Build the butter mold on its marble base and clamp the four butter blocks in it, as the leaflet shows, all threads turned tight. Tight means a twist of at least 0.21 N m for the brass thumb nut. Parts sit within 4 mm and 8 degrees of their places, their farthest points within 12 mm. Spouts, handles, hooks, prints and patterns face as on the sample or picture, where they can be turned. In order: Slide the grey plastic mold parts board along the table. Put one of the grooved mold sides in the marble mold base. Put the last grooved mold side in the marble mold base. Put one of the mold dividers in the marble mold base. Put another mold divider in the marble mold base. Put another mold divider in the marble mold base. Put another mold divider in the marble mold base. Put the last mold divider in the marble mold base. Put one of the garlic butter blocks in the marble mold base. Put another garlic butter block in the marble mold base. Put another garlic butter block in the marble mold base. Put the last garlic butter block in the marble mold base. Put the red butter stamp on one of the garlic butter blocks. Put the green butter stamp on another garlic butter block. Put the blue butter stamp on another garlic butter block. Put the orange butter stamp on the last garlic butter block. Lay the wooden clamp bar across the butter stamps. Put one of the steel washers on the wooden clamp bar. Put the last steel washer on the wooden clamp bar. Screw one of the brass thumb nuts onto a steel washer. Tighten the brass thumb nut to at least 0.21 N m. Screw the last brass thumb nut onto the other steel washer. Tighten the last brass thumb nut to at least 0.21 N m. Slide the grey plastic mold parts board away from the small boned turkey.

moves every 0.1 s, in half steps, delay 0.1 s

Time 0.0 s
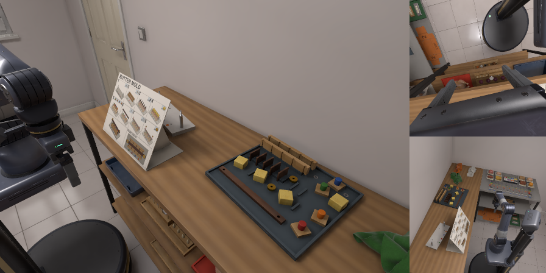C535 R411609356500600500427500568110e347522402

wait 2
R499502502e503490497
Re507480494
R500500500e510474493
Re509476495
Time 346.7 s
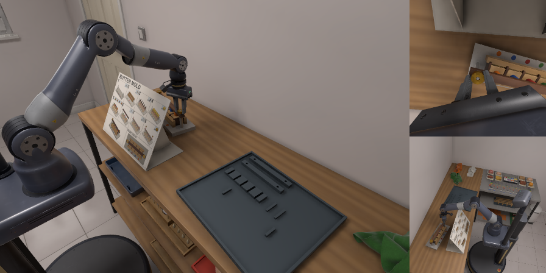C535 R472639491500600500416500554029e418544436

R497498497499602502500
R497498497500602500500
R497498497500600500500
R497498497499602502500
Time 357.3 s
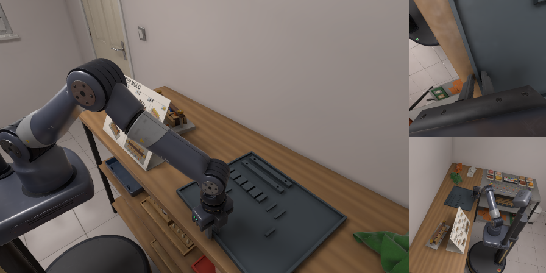C535 R506663347500600499581500559012e442554366

hold
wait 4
R503500505
R509500511
R520500522
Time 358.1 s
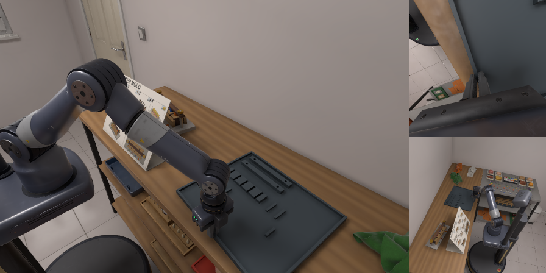C535 R506663347500600499581501559008e442554366

R532500530
R539500534
R539498536
R539498536501500498500
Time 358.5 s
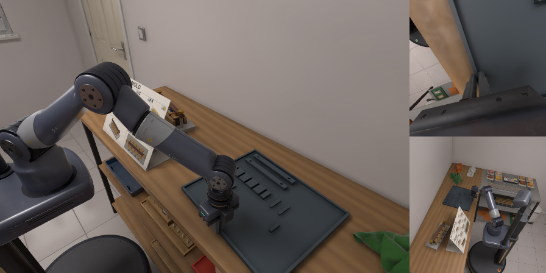C535 R511664351499600499581501558008e445557368

R539498536
R539498536
R538498536
R538498536
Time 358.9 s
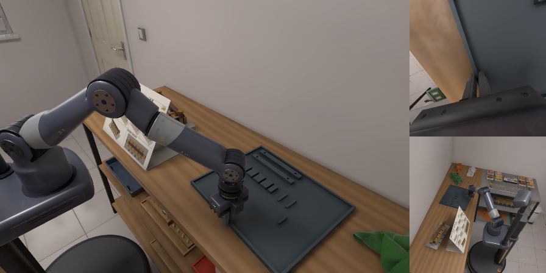C535 R519664358499600499581501558008e448562372

R538498538
R537498536
R537498536
R533498532
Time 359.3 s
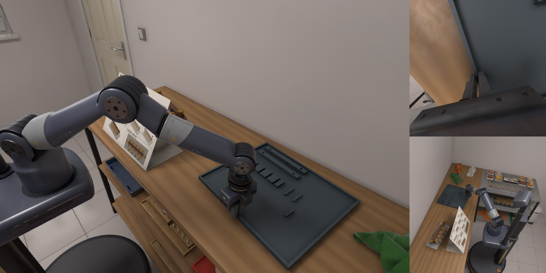C535 R527664366500600499581501558008e453570377

R525498525
R515498518
hold
R503498505
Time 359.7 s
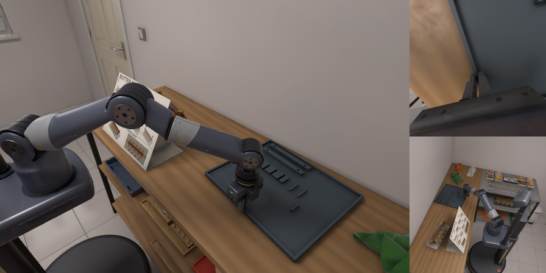C535 R532664370500600499581501558008e454573378

hold
hold
R498498499500500500500
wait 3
R497498501500500500540
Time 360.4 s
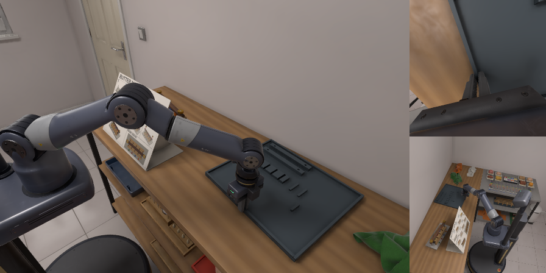C535 R532664370500600499581501558008e454573378

R497498501500500500540
R498498499500500500540
R498498499500500500537
hold
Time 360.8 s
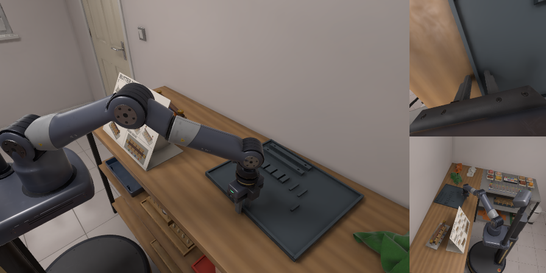C535 R532664370500600499581501558036e454573378

hold
hold
hold
R497492501
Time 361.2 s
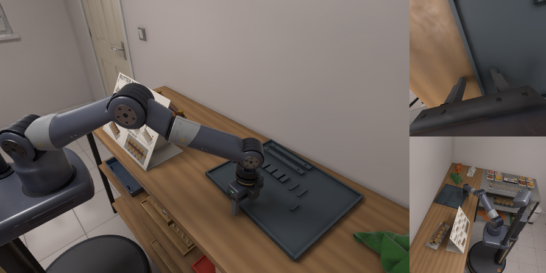C535 R532664370500600499581501558060e454573378

R497480501
R489462501
R467446504
R443434506
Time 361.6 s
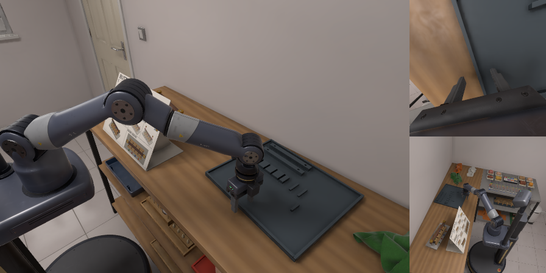C535 R530658370500600499581501558060e453570378

R421432509
R410434510
R403436512
R405442512
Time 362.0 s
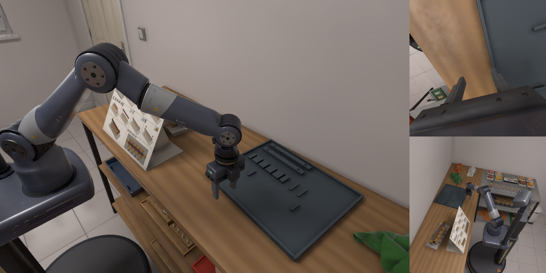C535 R513644372500600499581500558060e441549380

R415454509
R432470507
R454486504
R473496504
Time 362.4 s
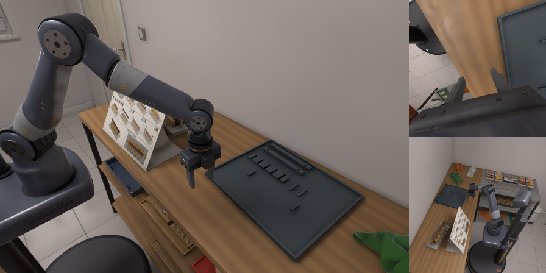C535 R497636374500600499581500558060e426533381

hold
hold
hold
R498500499
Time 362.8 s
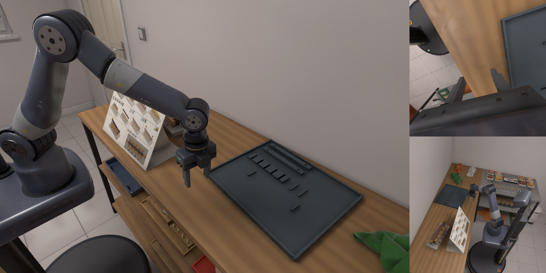C535 R494636374500600499581501558060e424531382

hold
hold
hold
hold
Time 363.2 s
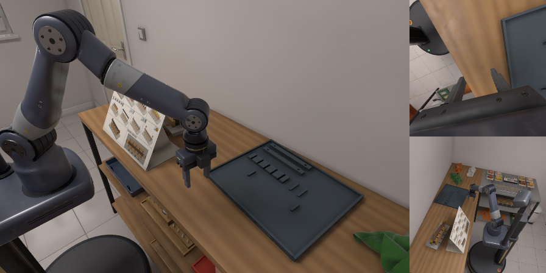C535 R494636374500600499581501558060e424532382

hold
hold
hold
hold
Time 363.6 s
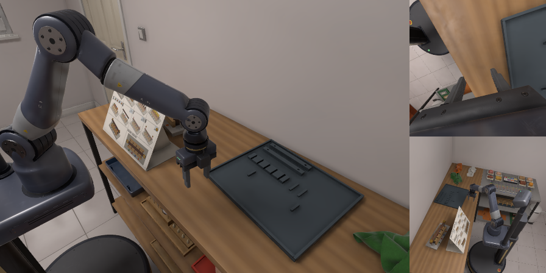C535 R494636374500600499581501558060e424532382

done
